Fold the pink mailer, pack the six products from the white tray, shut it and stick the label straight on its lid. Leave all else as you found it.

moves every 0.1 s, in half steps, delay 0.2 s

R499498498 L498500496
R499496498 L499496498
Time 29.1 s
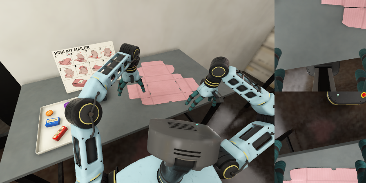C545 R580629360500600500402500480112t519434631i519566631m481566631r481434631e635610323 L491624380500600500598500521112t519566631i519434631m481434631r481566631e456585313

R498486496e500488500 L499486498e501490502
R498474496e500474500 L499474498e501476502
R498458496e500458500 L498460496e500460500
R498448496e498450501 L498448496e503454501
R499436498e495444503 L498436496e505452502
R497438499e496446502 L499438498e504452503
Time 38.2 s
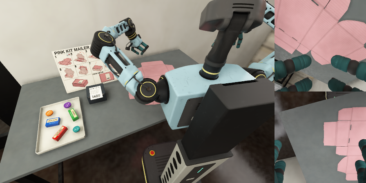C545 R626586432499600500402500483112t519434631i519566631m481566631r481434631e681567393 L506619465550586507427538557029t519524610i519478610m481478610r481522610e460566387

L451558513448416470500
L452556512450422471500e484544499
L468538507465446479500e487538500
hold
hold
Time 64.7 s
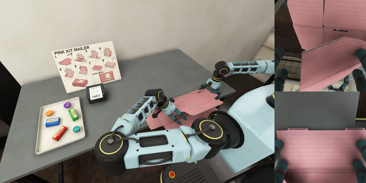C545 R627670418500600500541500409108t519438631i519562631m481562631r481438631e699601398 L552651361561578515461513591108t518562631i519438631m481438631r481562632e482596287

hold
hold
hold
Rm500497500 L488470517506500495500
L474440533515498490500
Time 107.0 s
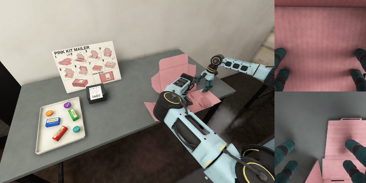C545 R615668432481598491539499408075t519454631i519545631m481545631r481454631e677605381 L565670389500600500408500461103t519559631i519441631m481441631r481559631e527594326

R509500395509500478500
R494500401508500476500 Lr500498501
R458500414506500479500e474486506 L498522496t500494501
R425502432504500485500r500501500 Lt500496501r500500501
R406502448502500490500r500502500 Lt500495501i500508502m500506502r500495502
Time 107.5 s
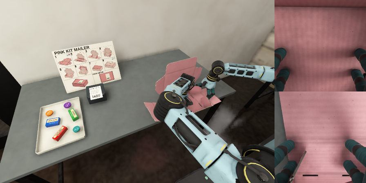C545 R613667411496600499539501408075t519454631i519545631m481546631r481453631e684603381 L565670389500600500408500461102t519559631i519441631m481442631r481559632e527594326

R405500464 Lt500492501i500513502m500512502r500489502
R417500480 Lt500493501i500511502m500511502r500489502
R437500493 Li500510502m500510502r500490502
R463500498 Lt500495501i500507501m500507501r500492501
Lt500497501i500505501m500505501r500494501
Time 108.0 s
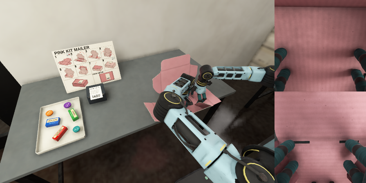C545 R595667404500600500539500408075t519454631i519545631m481546631r481456631e666603381 L565670389500600501408500461100t519558631i519442631m481443631r481559631e527594326

Rr500499499 Lt500498501i500504501m500503501r500495501
R510502502r500498499 Li500503501r500496501
R539502503 Lt500499501i500502501m500502501r500497501
R569502509 Lm500501501
R590502521r500498500 Lr500498500
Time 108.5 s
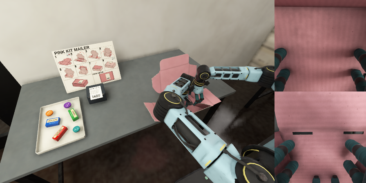C545 R595667404500600500539500408075t519454631i519545631m481546631r481455631e667603381 L565670389500600500408500461100t519558631i519442631m481442631r481559631e527594327

R595492531 Li500501500
R592470538
R573438531499510498500r500500501
R536402514499528498500 Lt500499500r500499500
R499386498500554500500 Lt500499500
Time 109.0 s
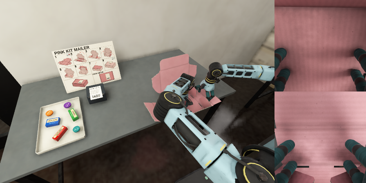C545 R615663410499600500538501407075t519454631i519545631m481546631r481454631e685600381 L565670389500600500408500461100t519558631i519442631m481442631r481558631e527594326

R476402492500580504500 Lt500499500
R467434492502598508500 Lt500500501m500499500
R467464496505608511500 Lm500501500
R466480499506610513500 Lm500501500
R467490501506610513500e490492503 Lm500499500
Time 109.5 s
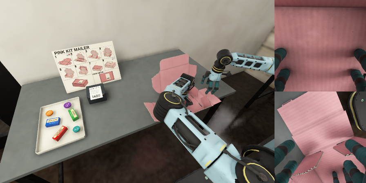C545 R612644409496600504479503402075t519454631i519545631m481546631r481454631e685594381 L565670389500600500408500461101t518558631i519442631m481442631r481558631e527594327

R468494498507610514500
R468496498507610514500
R472496498506596513500
R482498500504562507500
R491500500
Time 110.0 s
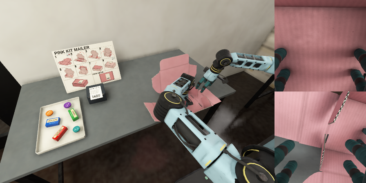C545 R605642409493599515413501450075t519454631i519545631m481546631r481454632e682593382 L566670389500600500408500461101t518559631i519442631m481443631r481558631e527594327

hold
hold
R497532495492500497500t500502499i500498498m500497498r500502499
R497562488484500494500t500504495i500496495m500495495r500504496
R497584486478500491500t500505493i500495492m500495492r500504495
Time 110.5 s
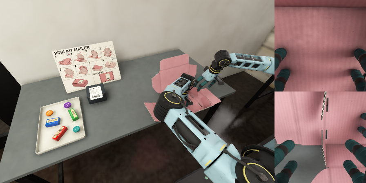C545 R604643409494599515408500461074t519455631i519545631m481545631r481454631e681593382 L566670389500600500408500460101t518558631i519442631m481442631r481558631e527594327

R497586486478498491500t500505491i500495491m500495491r500505491
R497580488483498493500t500505492i500495492m500495492r500505491
R495572489489500496500t500506493i500494493m500494493r500505492
R495564494t500507494i500494494m500493494r500506493
R496556495t500507494i500494494m500493494r500507494
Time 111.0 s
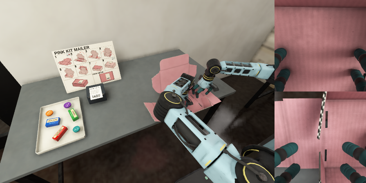C545 R604661406500600500408500461057t519464619i519536620m481537620r481462621e676601382 L566670389500600500408500461101t518558631i519442631m481442631r481558631e527594327

R494538496t500506495i500494494m500494494r500507494
R493518499t500505496i500495495m500495495r500506495
Rt500503497i500496496m500496496r500505496
Rt500502497i500497497r500503496
R497500499t500502497i500497497m500497497r500502497
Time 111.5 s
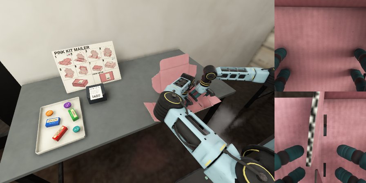C545 R603669405500600500408500461039t519473612i519528612m481527612r481472613e675604381 L566670389500600500408500461101t518558631i519442631m481442631r481558631e527594327

Rt500503498i500497498m500497498r500503498
Rt500504499i500496498m500497498r500503498
Rt500505500i500496499m500496499r500504499
Rt500505500i500495500m500495500r500504499
Rt500505500i500495500m500495500r500505500
Rt500505500i500495500m500495500r500505500
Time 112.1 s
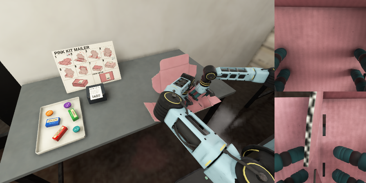C545 R603669405499600500408500461028t519479609i519523609m481523609r481477609e675604381 L566670389500600500408500461101t518558631i519442631m481442631r481558631e527594327

Rt500505500i500495500m500495500r500505500
Rt500505500i500495500m500495500r500505500
Rt500505500i500495500m500495500r500505500
Rt500505500i500495500m500495500r500505500
Rt500505500i500495500m500495500r500505500
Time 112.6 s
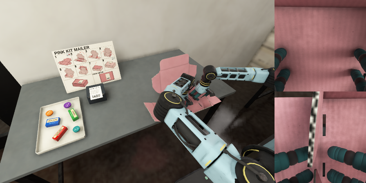C545 R603669405499600500408500461013t519486609i519515609m481515609r481484609e675604381 L566670389500600500408500461101t518558631i519442631m481442631r481558631e527594327

Rt500505500i500495500m500495500r500505500
Rt500505500i500495500m500495500r500505500
Rt500504500i500495500m500495500r500505500
Rt500500499i500501500m500495500r500505500
Rt500502498i500498498m500499499r500502498
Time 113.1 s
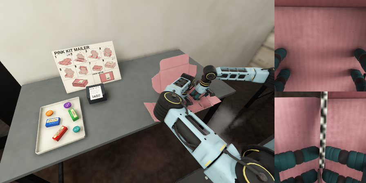C545 R603669405499600500408500461000t519493610i519509609m481508609r481490609e675604381 L566670389500600500408500461101t518558631i519442631m481442631r481558631e527594327

Rt500504496i500494495m500496496r500505495
Rt500506496i500490493m500492493r500508493
Rt500506496i500490493m500492493r500508493
hold
L498520496
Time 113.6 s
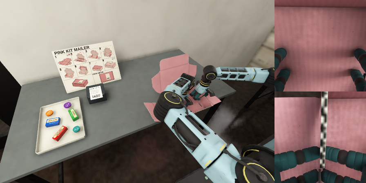C545 R603669405499600500408500461000t519494609i519508609m481507608r481492608e675604381 L566670389500600500408500461101t518558631i519442631m481442631r481558631e527594327

L498502496
L498486496
L498484496
L498484496
L500492496t500501499i500499500r500501500
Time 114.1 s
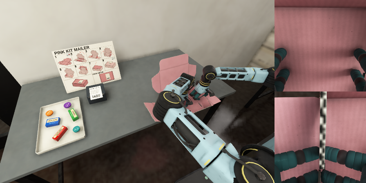C545 R602669406500600500408500461000t519494609i519508609m481506608r481493608e675604381 L565669389500600500408500461100t518558632i519442631m481441631r481558631e526593326

hold
hold
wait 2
L500498496
L499498494
L497498495
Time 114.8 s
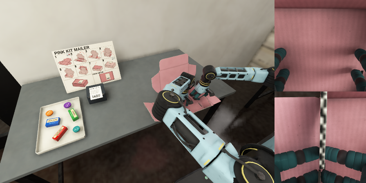C545 R603669405500600500408500461000t519494609i519508609m481506608r481493608e675604381 L565668389500600500408500461102t518559631i519441631m481441631r481559631e526593326

hold
hold
hold
L504448494t500491500i500509500m500508500r500491500
L501398488t500487500i500513500m500512500r500487500
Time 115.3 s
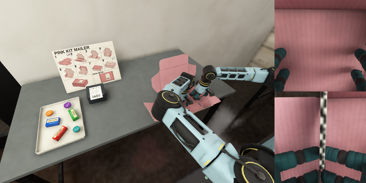C545 R603669405500600500408500461000t519494609i519508609m481506608r481493608e675604381 L565668388500600500408500461102t518559631i519441631m481441631r481559631e525593326

L482370477t500488500i500513500m500512500r500487500
L453382467t500495500i500505500m500506500r500495500
L410422457t500492500i500512500m500512500r500488500
L372462447t500496498i500504498m500504499r500496498
L350490440t500491500i500513500m500512500r500487500
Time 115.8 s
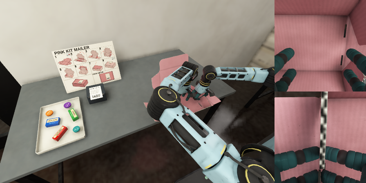C545 R603669405499600500408499461000t519494609i519508609m481506608r481493608e675604381 L558646384500600501408500461074t518545631i519455631m481455631r481545631e517582319

L342500437t500485497i500523496m500523497r500477496e428504406
Ri500491493m500493495r500507496 L342504437499500498500t500502499i500497499m500498498r500503499e437506404
L341506435501500493500e445512402
L343510434507500479500e449524387
L349522433514500464500
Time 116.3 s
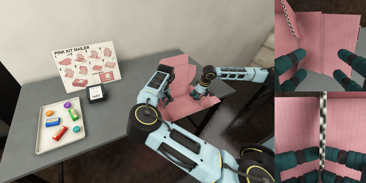C545 R602669405500600500408500461000t519494609i519508609m481506608r481492608e675604381 L524645371502600502408503461059t518539629i519464629m481464630r481536629e501583297

L382552446521500447500
L422574463525500441500
L460562482519498457500
L484532494
hold
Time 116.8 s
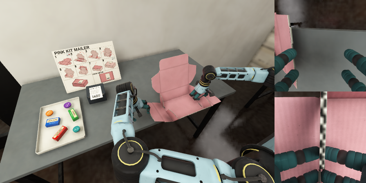C545 R602669405500600500408500461000t519494609i519508609m481506608r481492608e675604381 L501656361537592515416540464069t518543629i519457629m481458629r481543629e495593278

hold
hold
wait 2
L504498498
hold
hold
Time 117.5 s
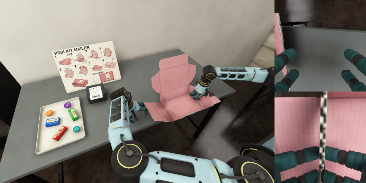C545 R602669405500600500408500461000t519494609i519508609m481506608r481492608e675604381 L501657361539591516417542464069t518543629i519457629m481458629r481543629e495593278

L504498498
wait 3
L512520505
R502500499499500498500 L520538510
R498508496496498491500 L529528513
R495516494492498484500 L533502513
R492524493489498478500 L535480512
